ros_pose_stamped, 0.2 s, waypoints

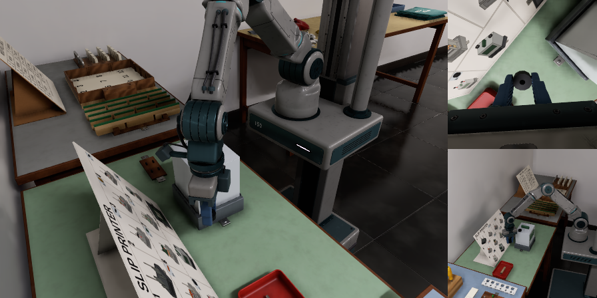R 587 212 127, 1 0 -100, -75 -66 -1, 28. Base. Camera 853 615 610, -51 -66 -55, -78 62 -2
pose: {position: {x: 0.5870, y: 0.2121, z: 0.1271}, orientation: {x: -0.911, y: 0.413, z: -0.004, w: 0.003}}
gripper: {position: 0.0283}
base: {forward: 0.0000, left: 0.0000, turn_left: 0.000}

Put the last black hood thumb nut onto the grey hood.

pose: {position: {x: 0.5790, y: 0.1918, z: 0.1809}, orientation: {x: -0.931, y: 0.365, z: -0.001, w: 0.000}}
gripper: {position: 0.0000}
